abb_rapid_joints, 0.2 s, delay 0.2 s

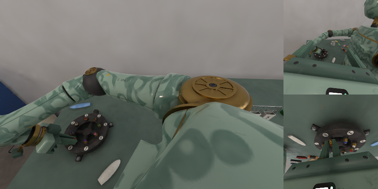R joints 86 8 -98 71 140 -139 -137, 461 -104 64, -26 -44 -86, 95 -29 -15, 11. L joints 21 48 30 129 -72 94 -63, 314 240 408, 10 -99 -7, -99 -10 -12, 110. Torso joints 338. Base. Head -61 44. Camera 106 -72 529, 35 -63 -69, -87 -48 0
T_ROB_R: MoveAbsJ [86.5,7.7,-98.0,71.1,139.6,-138.9,-137.2], vmax, fine, tool0;
T_ROB_R: g_MoveTo 11.1;
T_ROB_L: MoveAbsJ [20.8,48.0,30.0,128.9,-71.9,94.1,-62.9], vmax, fine, tool0;
T_ROB_L: g_MoveTo 110.0;
Set_torso [338.4];
Set_base [0.0,0.0,0.0];
Set_head [-61.0,44.0];

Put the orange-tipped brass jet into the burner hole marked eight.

T_ROB_R: MoveAbsJ [86.8,7.5,-98.1,70.0,140.9,-138.7,-136.7], vmax, fine, tool0;
T_ROB_R: g_MoveTo 0.0;
T_ROB_L: MoveAbsJ [20.7,48.0,30.0,128.8,-71.8,94.1,-63.0], vmax, fine, tool0;
